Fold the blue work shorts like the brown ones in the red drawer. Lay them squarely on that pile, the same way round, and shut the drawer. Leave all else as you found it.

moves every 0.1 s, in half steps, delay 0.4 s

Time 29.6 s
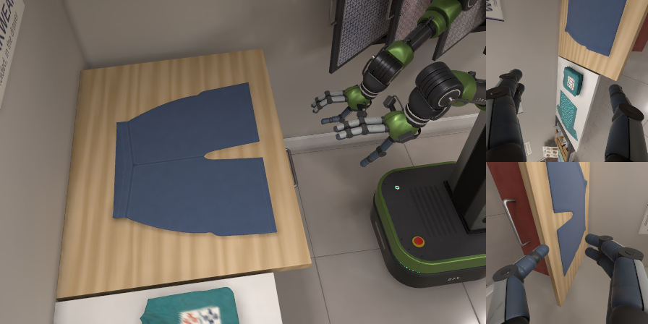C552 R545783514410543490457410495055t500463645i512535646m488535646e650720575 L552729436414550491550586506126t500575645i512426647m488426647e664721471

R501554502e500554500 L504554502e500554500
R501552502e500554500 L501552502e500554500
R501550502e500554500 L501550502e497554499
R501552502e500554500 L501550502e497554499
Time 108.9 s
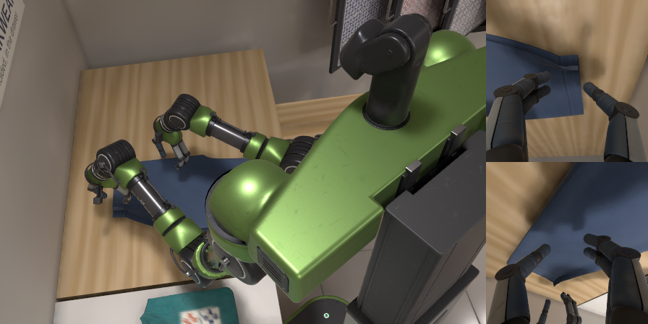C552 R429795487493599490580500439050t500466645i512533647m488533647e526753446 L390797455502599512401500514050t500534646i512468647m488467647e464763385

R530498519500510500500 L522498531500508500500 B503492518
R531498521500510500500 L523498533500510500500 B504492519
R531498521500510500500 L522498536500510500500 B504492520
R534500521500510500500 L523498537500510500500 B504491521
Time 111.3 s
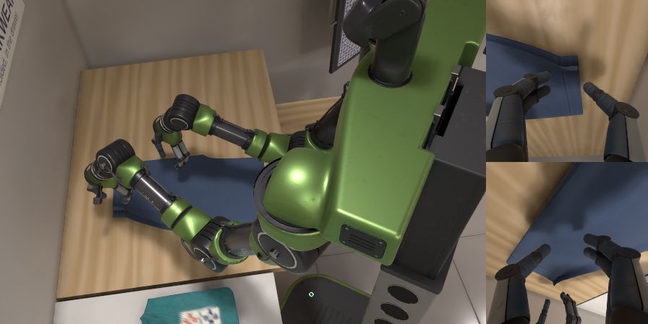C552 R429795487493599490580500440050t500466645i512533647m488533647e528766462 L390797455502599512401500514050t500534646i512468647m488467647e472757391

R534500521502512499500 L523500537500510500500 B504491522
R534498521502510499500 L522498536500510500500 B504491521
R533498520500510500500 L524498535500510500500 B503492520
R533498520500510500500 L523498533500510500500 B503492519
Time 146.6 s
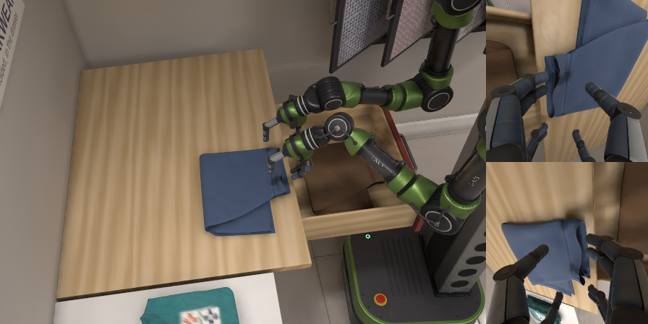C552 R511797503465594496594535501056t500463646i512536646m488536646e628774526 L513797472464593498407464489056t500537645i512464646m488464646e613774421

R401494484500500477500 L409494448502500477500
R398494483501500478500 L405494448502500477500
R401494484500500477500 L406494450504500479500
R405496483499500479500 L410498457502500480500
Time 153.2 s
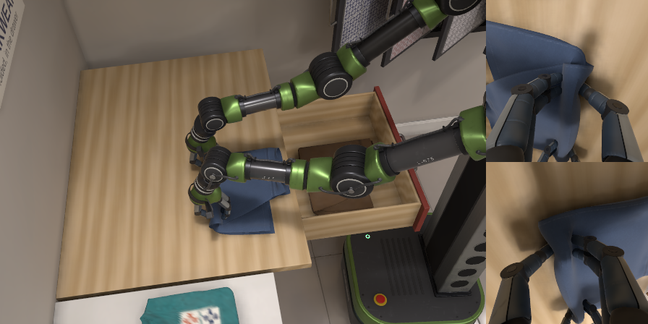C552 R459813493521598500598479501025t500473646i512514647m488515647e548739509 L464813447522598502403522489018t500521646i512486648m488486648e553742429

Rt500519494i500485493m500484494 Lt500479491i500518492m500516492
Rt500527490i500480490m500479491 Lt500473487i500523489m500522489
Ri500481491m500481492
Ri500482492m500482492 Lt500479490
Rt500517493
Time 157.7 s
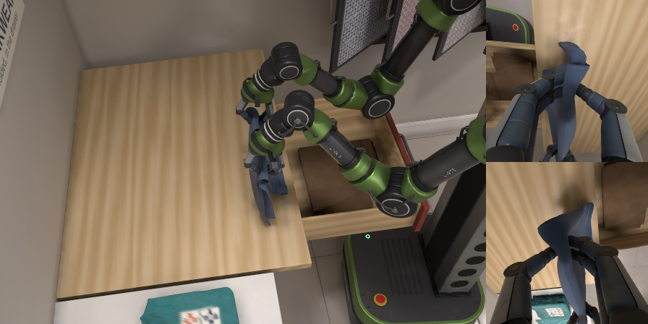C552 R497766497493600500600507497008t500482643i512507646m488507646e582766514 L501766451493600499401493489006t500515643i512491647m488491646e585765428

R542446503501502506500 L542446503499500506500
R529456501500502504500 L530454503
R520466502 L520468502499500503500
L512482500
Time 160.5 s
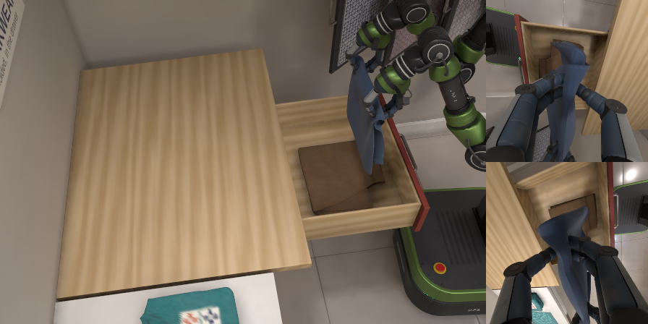C552 R575750529486599500599514494008t500482643i512507646m488507646e647767542 L580750484486599498402486489006t500515643i512491647m488491646e649766461

hold
hold
hold
hold
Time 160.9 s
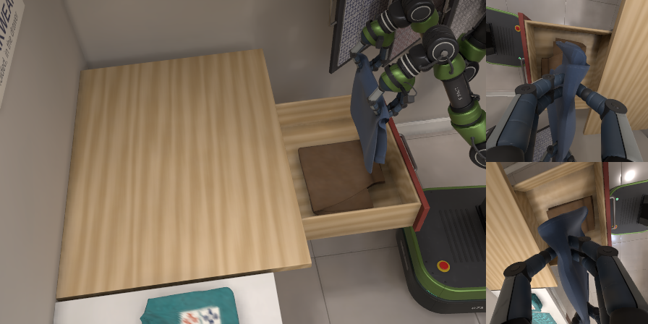C552 R577750530487599501599513494008t500482643i512507646m488507646e651767544 L581750485486599498402486489006t500515643i512491647m488491646e653766463

hold
hold
hold
hold
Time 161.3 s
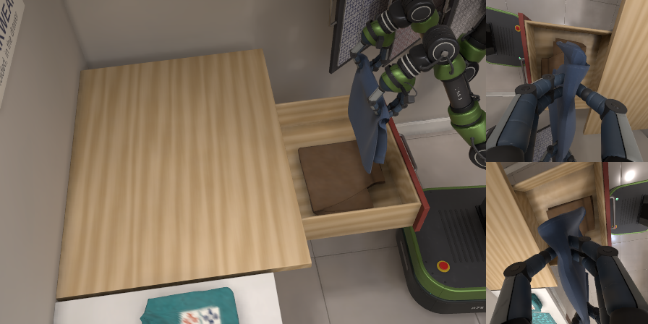C552 R578750530486599501599514494008t500482643i512507646m488507646e651767544 L582750485486599498402486489006t500515643i512491647m488491646e653766463

hold
hold
hold
hold
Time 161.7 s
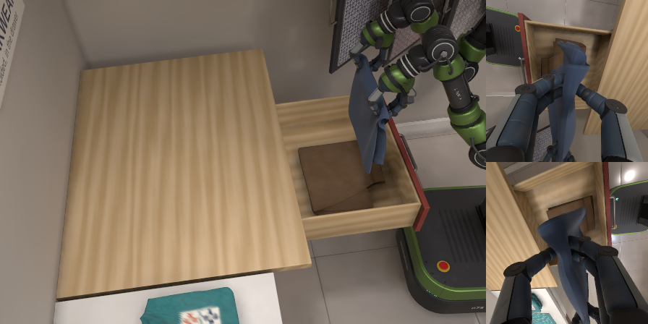C552 R577750530487599501599513494008t500482643i512507646m488507646e651767544 L582750484486599498402486489006t500515643i512491647m488491646e653766463

hold
hold
hold
hold
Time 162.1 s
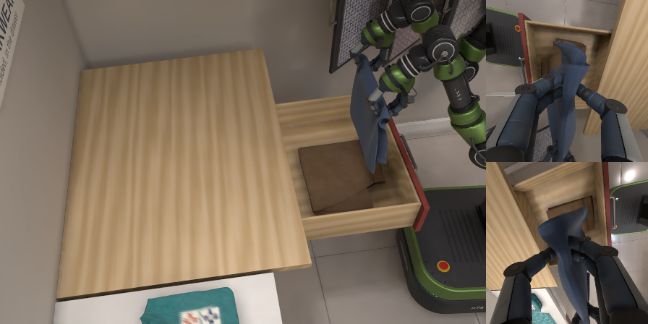C552 R577750530487599501599513494008t500482643i512507646m488507646e651767544 L582750484486599498402486489006t500515643i512491647m488491646e653766463

hold
hold
hold
hold
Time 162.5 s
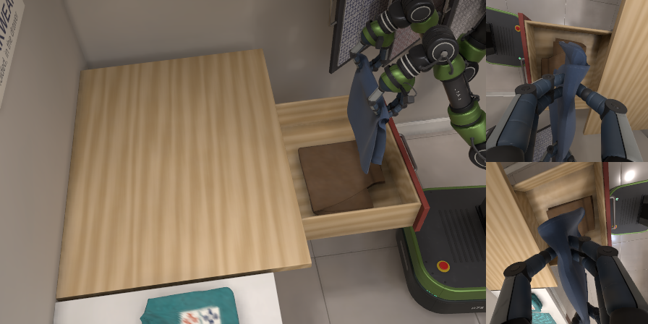C552 R577750530487599501599513494008t500482643i512507646m488507646e651767544 L582750484486599498402486489006t500515643i512491647m488491646e653766463

hold
hold
hold
hold
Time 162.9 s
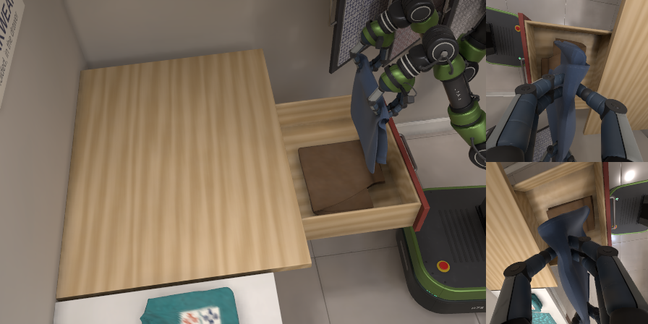C552 R577750530487599501599513494008t500482643i512507646m488507646e651767544 L582750484486599498402486489006t500515643i512491647m488491646e653766463

hold
hold
hold
hold
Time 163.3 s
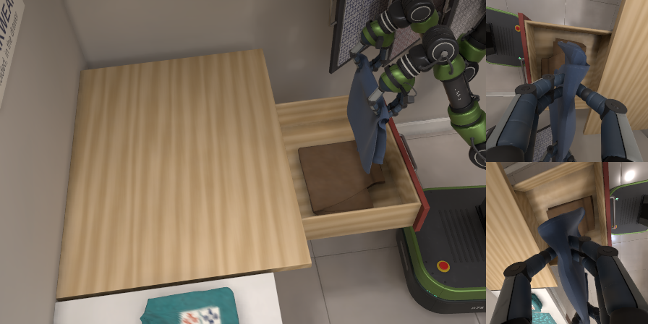C552 R577750530487599501599513494008t500482643i512507646m488507646e651767544 L582750484486599498402486489006t500515643i512491647m488491646e653766463

hold
hold
hold
hold
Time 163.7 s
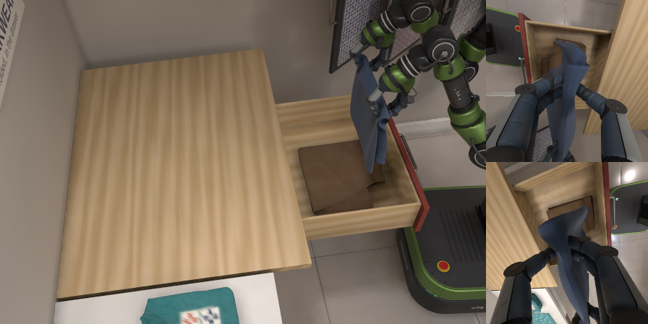C552 R577750530487599501599513494008t500482643i512507646m488507646e651767544 L582750484486599498402486489006t500515643i512491647m488491646e653766463

hold
hold
hold
hold
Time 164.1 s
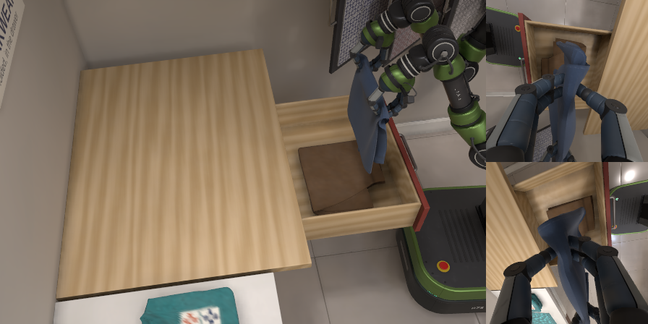C552 R577750530487599501599513494008t500482643i512507646m488507646e651767544 L582750484486599498402486489006t500515643i512491647m488491646e653766463

hold
hold
hold
hold
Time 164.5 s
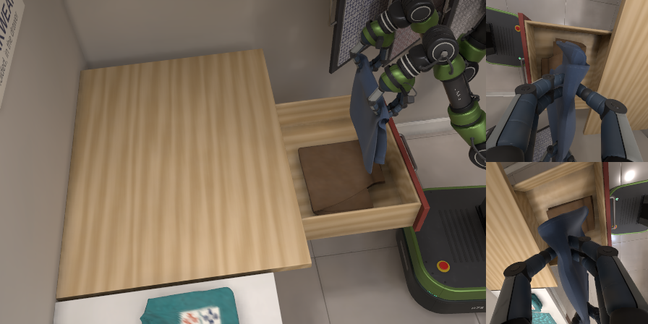C552 R577750530487599501599513494008t500482643i512507646m488507646e651767544 L582750484486599498402486489006t500515643i512491647m488491646e653766463

hold
hold
hold
hold
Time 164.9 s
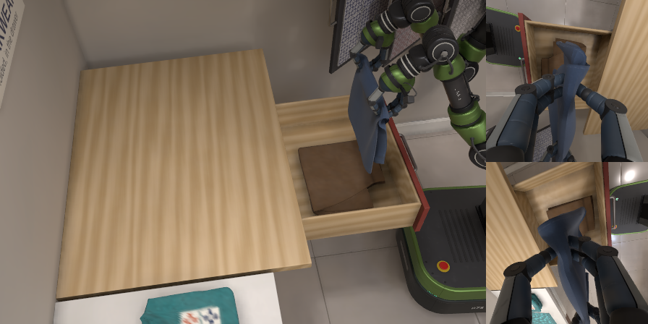C552 R577750530487599501599513494008t500482643i512507646m488507646e651767544 L582750484486599498402486489006t500515643i512491647m488491646e653766463

hold
R504500500 L504500500
R507502500 L507502500
R512506500 L512506500
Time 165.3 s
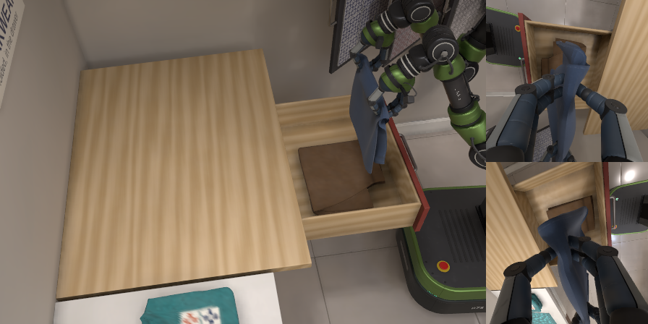C552 R577750530487599501599513494008t500482643i512507646m488507646e651767544 L582750484486599498402486489006t500515643i512491647m488491646e653766463

R515508502 L515508502
R518512503 L520512502
R523514502 L523516502
R524518501500502500500 L524518501
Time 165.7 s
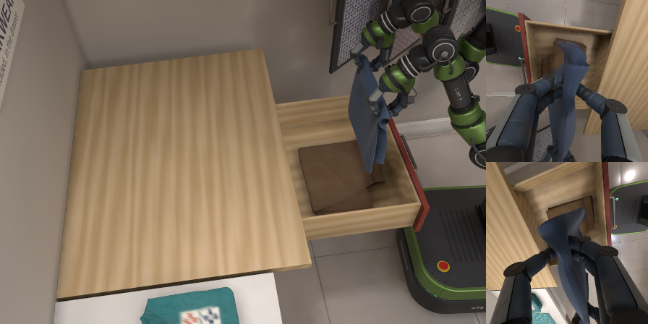C552 R577751530487599501599513494008t500482643i512507646m488507646e651767544 L582751485486599498402486489006t500515643i512491647m488491646e654766463

R527522502 L527522502
R528526504 L530526503
R531530504501502502500 L533530503
R533534503 L533534503
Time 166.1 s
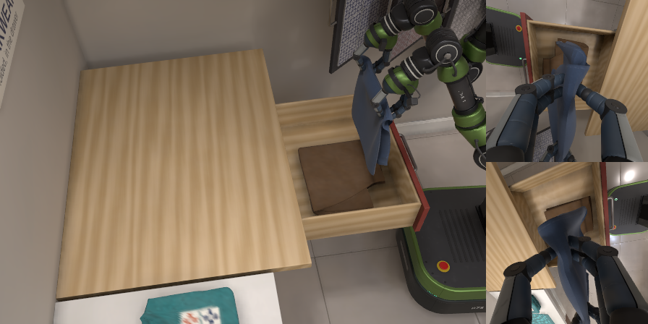C552 R580753531487599501599513494008t500482643i512507646m488507646e655768545 L585753485486599498402486489006t500515643i512491647m488491646e657767462

R534538502501504502500 L533538503
R534540502 L533540503
R533542503 L533544503
R530546503500502500500 L532546502
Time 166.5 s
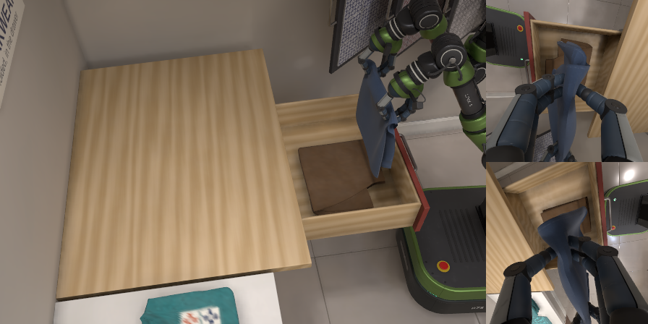C552 R584757531487599501599513493008t500482643i512507646m488507646e661771547 L589757486486599498402486489006t500515643i512491647m488491646e663770460

R528548504 L530548503
R525550503 L527548502
R525550503 L524550501
R524552501 L524552501
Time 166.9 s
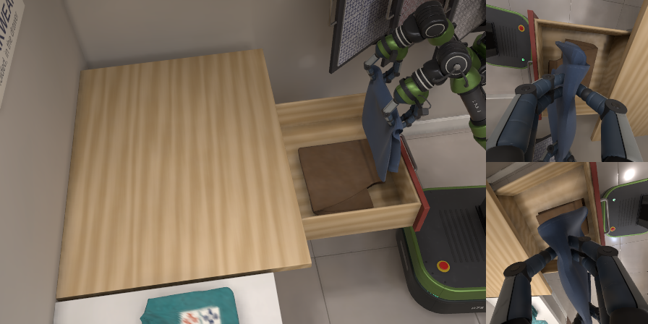C552 R590765532486599501599514491008t500482643i512507646m488507646e671773550 L595765486486599498402486489006t500515643i512491647m488491646e670772457

R523554502 L522554501
R520554502 L519554500
R514554501 L514554501
R510554501 L512556500
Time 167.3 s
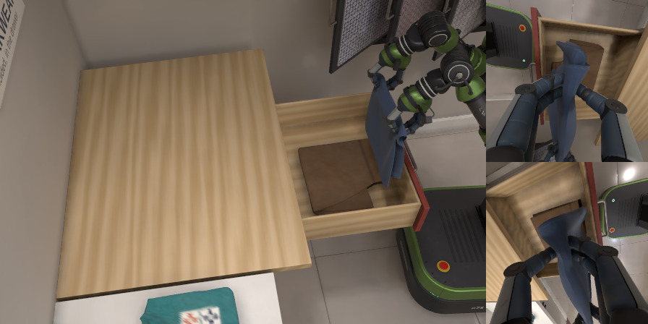C552 R594773532486599501599514491008t500482643i512507646m488507646e681774553 L599773487486599498402486489006t500515643i512491647m488491646e678774452

R504556500 L506556499
R503556501500498500500 L502556499
R498556501 L499556498
R496554500500496500500 L496554500
